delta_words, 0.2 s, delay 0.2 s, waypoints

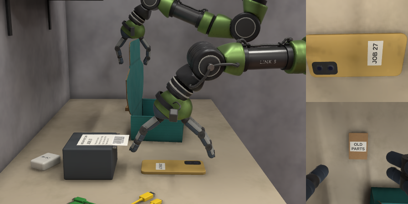R -75 171 1421, 0 99 14, 100 0 2, 76, tips 0 -47 146, 12 46 146, -12 46 147. L 47 323 840, 0 100 0, -99 0 13, 126, tips 0 93 133, 12 -93 134, -12 -93 134. Base. Camera 363, 0 23 97, 100 0 0

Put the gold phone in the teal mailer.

R near 1 tipaway 0 open 1t500500500i500500501m500500500 L left 1 down 28 ccw 1t500497502i500502501m500502501 B501500500
